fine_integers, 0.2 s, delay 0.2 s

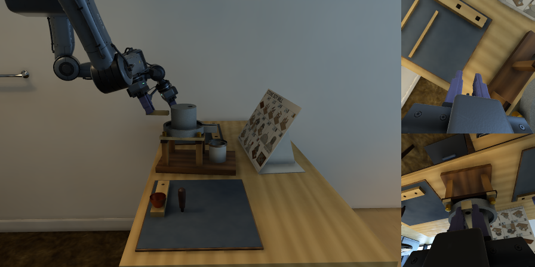R 311 93 235, 36 -19 -91, 44 90 -1, 17. L 467 241 177, 42 1 -91, 0 -100 -1, 23. Base. Camera 80 -1079 528, 34 88 -32, 93 -36 -1
31130,9257,23486,6156,26634,-1465,1728,46691,24081,17715,-30607,-14,-6795,2273,0,0,0

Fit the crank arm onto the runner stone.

31277,9084,23508,6137,26663,-1347,47,46690,24097,17716,-30610,-15,-6793,2273,1,-2,-2
